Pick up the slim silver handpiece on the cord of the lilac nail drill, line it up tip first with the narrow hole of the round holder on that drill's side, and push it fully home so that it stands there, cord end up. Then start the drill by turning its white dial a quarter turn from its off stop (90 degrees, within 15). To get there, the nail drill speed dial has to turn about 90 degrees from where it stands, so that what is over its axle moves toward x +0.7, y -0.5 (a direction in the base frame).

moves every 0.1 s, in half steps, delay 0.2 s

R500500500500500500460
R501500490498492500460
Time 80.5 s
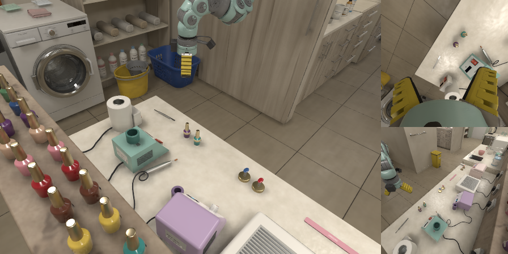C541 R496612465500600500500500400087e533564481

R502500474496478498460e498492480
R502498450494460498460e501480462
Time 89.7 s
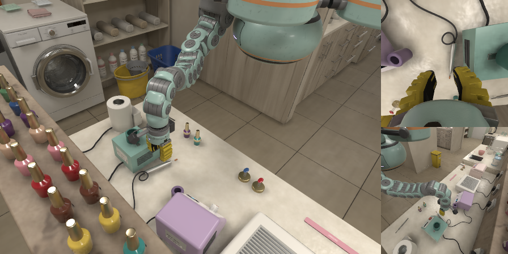C541 R476654398500600500429500571035e491606436

R500534500e498536498
R500526500e498530498
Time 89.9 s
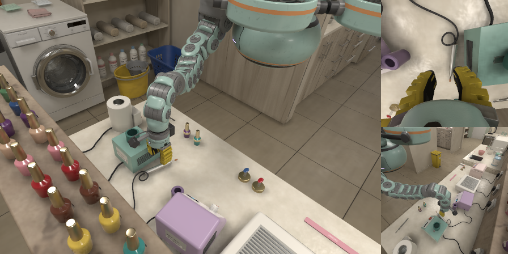C541 R476658398500600500429500571035e491610436

R500518500e500522498
R498510500e500512500
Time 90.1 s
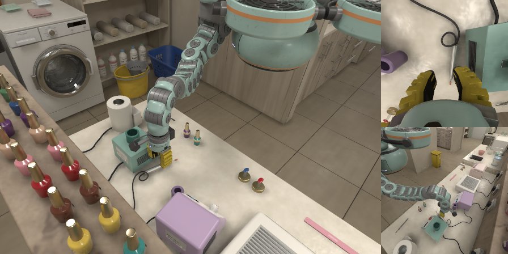C541 R476661398500600500429500571035e491614436

hold
hold
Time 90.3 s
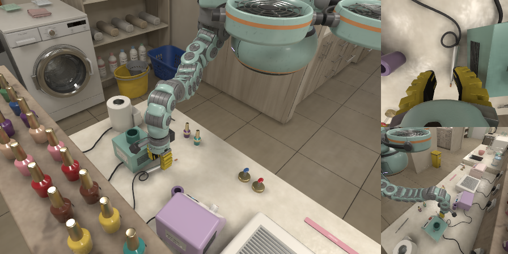C541 R476663398500600500429500571035e491617436

hold
hold
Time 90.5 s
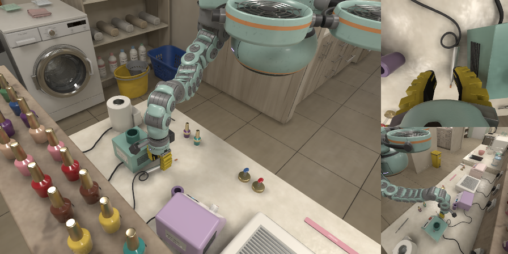C541 R476664398500600500429500571035e490617436

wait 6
R507508510502500500507e504506506
R511512519e513512517
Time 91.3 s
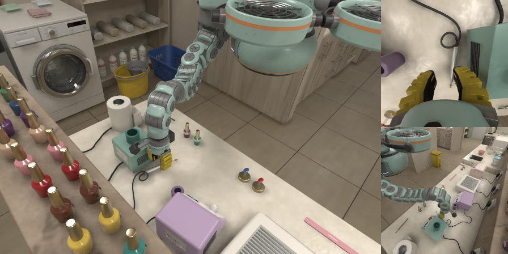C541 R476664398500600500429500571035e490617436

R514520525500500500500e520522521
R516524525e524524520
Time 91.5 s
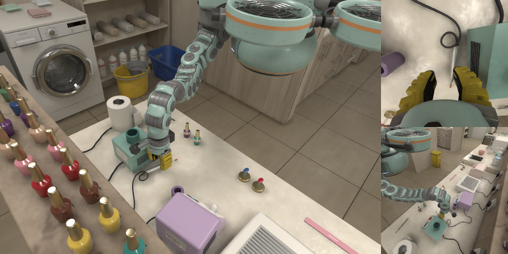C541 R476664399500600500429500571035e491618436

R514528523e524522522
R511532519e518518521
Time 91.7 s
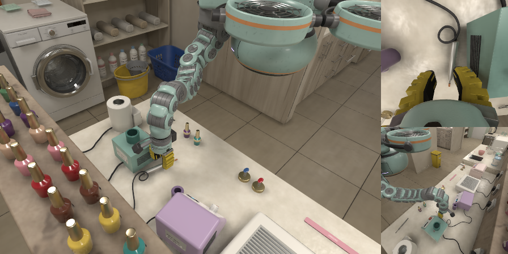C541 R478666402500600501429499570038e493620439

R507532514e509514517
R505528508e499508514
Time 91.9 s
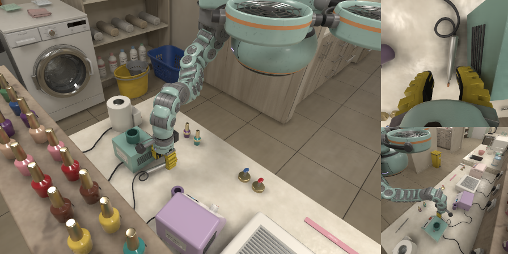C541 R479669404500600500429500571043e496622441

R498524502e489504509
R496522498500500498500e482502505
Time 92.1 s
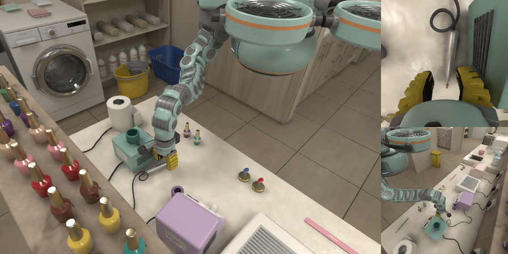C541 R480673406500600500429499570043e497624443

R489516491e478500498
R487510485e473492492
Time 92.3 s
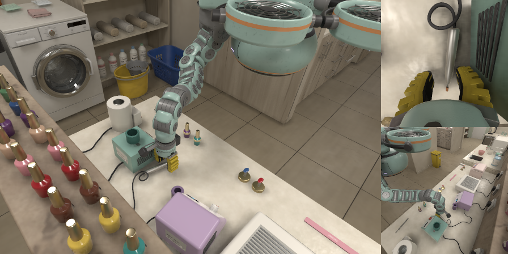C541 R480676406500600501429499570043e496624444

R485504481e467480488
R480500477e465472485
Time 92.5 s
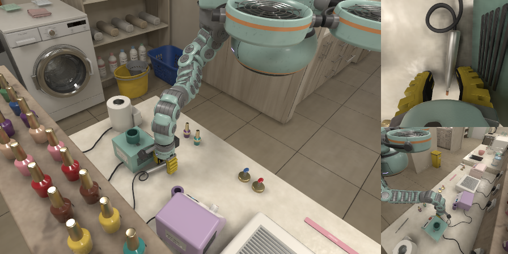C541 R479677405500600501429500571043e493624443

R478502480
R480500479
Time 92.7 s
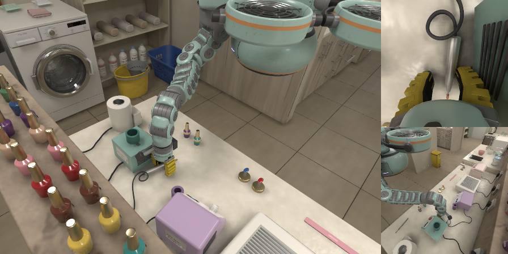C541 R478678404500600501429500571044e490622442

R482500479
R487502483
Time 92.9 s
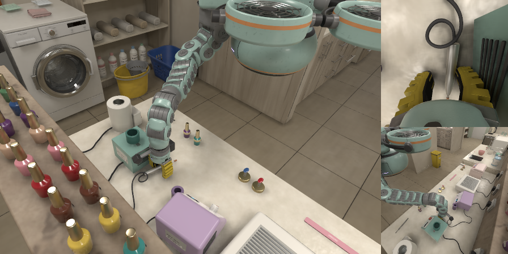C541 R475678402500600501429500571043e486620440

R491502487
R498506494
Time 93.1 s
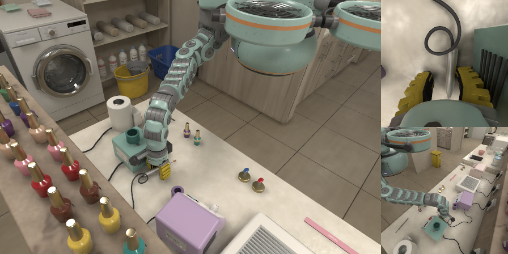C541 R473678399501600501429500571043e485618438

hold
R498502498
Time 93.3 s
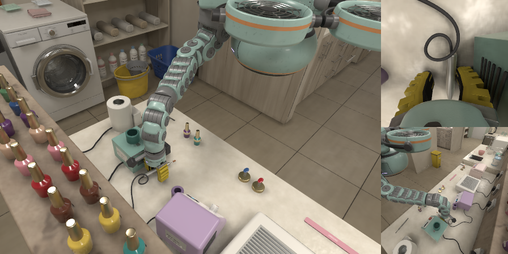C541 R472678398501600500429500571043e484616436

hold
hold
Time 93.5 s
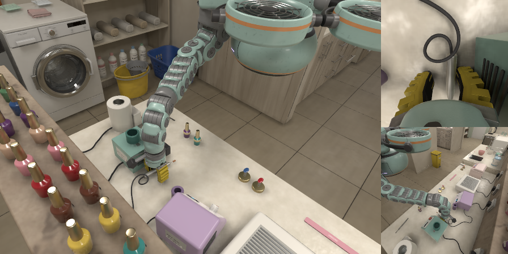C541 R472679398501600500429500571044e484616435

R498500500498500502464
hold
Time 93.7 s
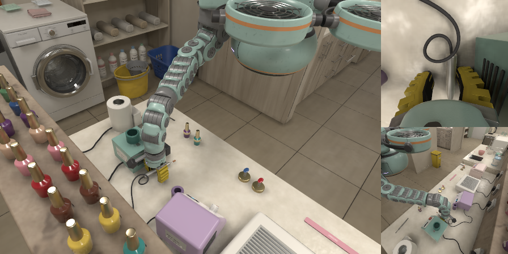C541 R472679398501600501429500571044e484616435

hold
hold
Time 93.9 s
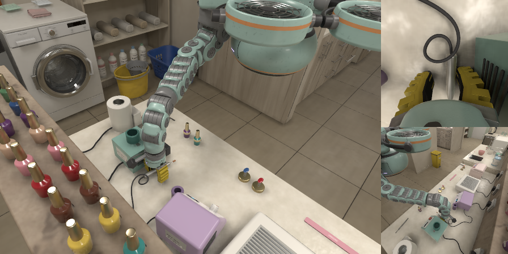C541 R472679398500600500429500571043e484616435

R502502498
hold
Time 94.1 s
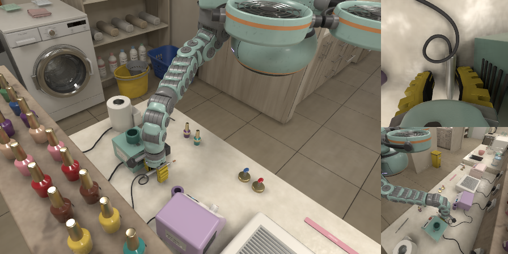C541 R472679398499600500429500571040e484616436

hold
hold
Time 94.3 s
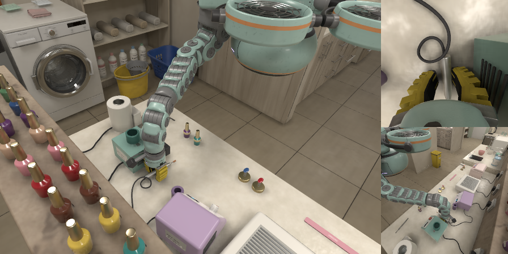C541 R472679398500600500429500571024e484616436

hold
hold
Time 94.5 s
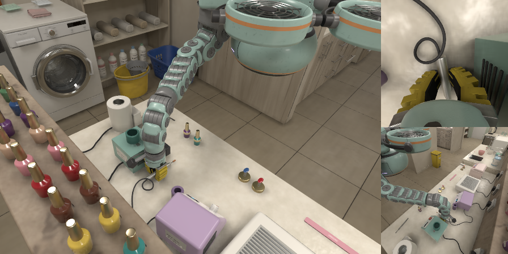C541 R472679398500600500429500571017e484616436

R500490498
R502474496
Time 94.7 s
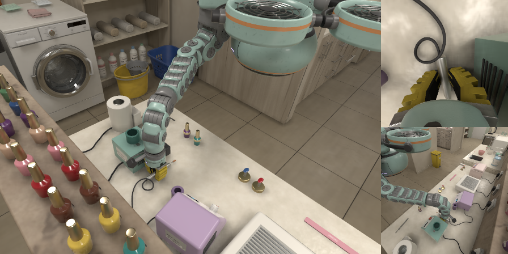C541 R472679398500600500429500571016e484616436

R503452490492500507500
R503438486487502513500
